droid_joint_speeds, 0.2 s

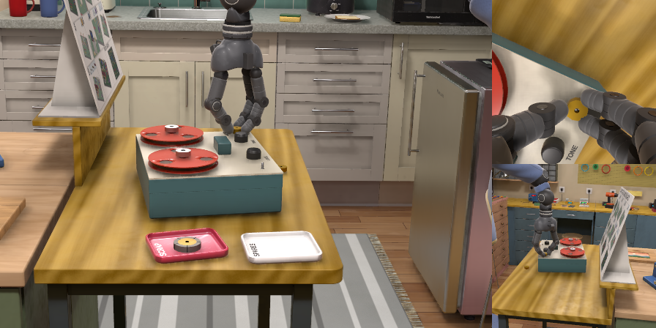R joints 133 32 -127 117 -63 25 -54, 678 -162 102, 0 0 -100, -72 -69 0, 11, tips 0 -18 176, 15 16 177, -15 16 178. Torso joints 549. Base. Camera 355 1443 512, 18 -94 -29, -98 -19 2

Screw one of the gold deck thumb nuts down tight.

[-0.11, 0.06, 0.17, -0.03, -0.19, -0.02, 1.76, 1.00, 0.000, 0.000, 0.000, 0.000, 0.000, 0.000, 0.000, 0.000, 0.000, -0.001, 0.000, 0.000, 0.00]
